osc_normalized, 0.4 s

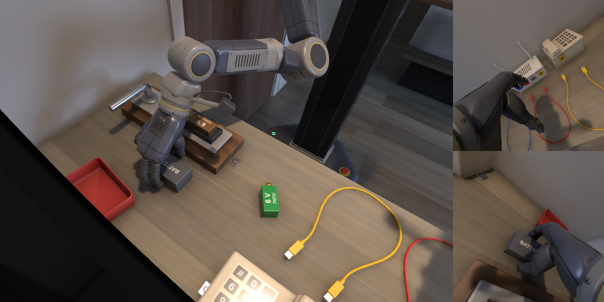R 611 -147 776, 0 0 -100, 100 -1 0, 51, tips 15 14 125, 23 80 126, 7 80 126, -10 43 56, -22 42 51. L 506 353 985, 0 0 -100, -100 0 0, 96, tips 15 12 123, 21 -106 124, 4 -106 125, -13 -107 122, -28 -104 102. Base. Camera 825 138 1288, -51 -33 -79, -59 81 4

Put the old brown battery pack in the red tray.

[-0.002, 0.002, 0.144, 0.000, 0.000, 0.000, -0.37, -0.001, -0.026, 0.009, 0.006, 0.043, 0.001, -0.007, 0.031, 0.001, 0.001, -0.018, 0.051, 0.003, -0.018, 0.058, 0.000, 0.000, 0.000, 0.000, 0.000, 0.000, -1.00, 0.000, 0.000, 0.000, 0.000, 0.000, 0.000, 0.000, 0.000, 0.000, 0.000, 0.000, 0.000, 0.000, 0.000, 0.000, 0.000, 0.000, 0.000]
